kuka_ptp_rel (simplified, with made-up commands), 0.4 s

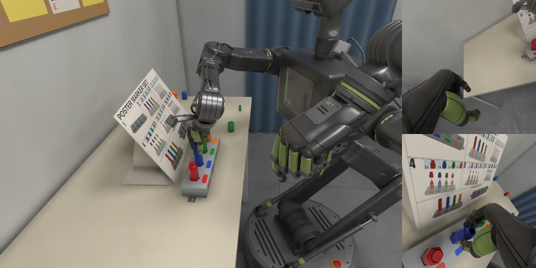R joints 107 -10 -103 70 97 -115 156, 453 36 107, 0 0 -100, 15 -99 0, 24, tips 14 27 124, 24 66 125, 6 65 125, -10 42 56, -22 42 51. L joints 130 88 -79 109 98 -102 18, 340 430 301, 0 0 -100, -100 9 0, 27, tips 15 -17 125, 15 -75 125, 6 -44 74, -10 -41 66, -21 -39 59. Torso joints 278. Base. Camera 544 728 599, -13 -84 -53, -98 20 -8

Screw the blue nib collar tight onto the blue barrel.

R: PTP_REL {A1 0.38, A2 4.96, A3 2.33, A4 12.37, A5 -9.48, A6 4.47, A7 -12.23}
R: GRIP(31.2)
R: SET_thumb({thumb_x -0.1, thumb_y -1.7, thumb_z 0.2})
R: SET_index({index_x 0.1, index_y 1.4, index_z 0.1})
R: SET_middle({middle_x 0.0, middle_y 2.7, middle_z 0.1})
R: SET_ring({ring_x 0.1, ring_y -1.0, ring_z 3.6})
R: SET_little({little_x -0.5, little_y -0.6, little_z 2.2})
L: PTP_REL {A1 0.07, A2 -0.13, A3 0.06, A4 -0.08, A5 0.02, A6 -0.12, A7 0.06}
